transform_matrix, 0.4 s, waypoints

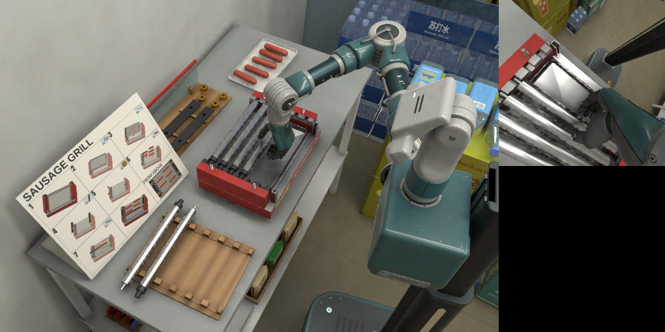R 438 -284 110, 60 -10 -79, -78 12 -61, 33, tips 15 23 125, 21 71 125, 4 71 125, -12 72 122, -27 74 110. Base. Camera 214 621 1196, 18 -58 -79, -95 -30 1
matrix: -0.157 -0.781 0.604 0.438 -0.988 0.120 -0.101 -0.284 0.006 -0.612 -0.791 0.110; gripper: 0.033; thumb: 0.015 0.023 0.125; index: 0.021 0.071 0.125; middle: 0.004 0.071 0.125; ring: -0.012 0.072 0.122; little: -0.027 0.074 0.110
base: 0.000 0.000 0.000

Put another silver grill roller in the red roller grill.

matrix: -0.148 -0.808 0.570 0.450 -0.989 0.121 -0.085 -0.230 0.000 -0.576 -0.817 0.154; gripper: 0.034; thumb: 0.015 0.022 0.124
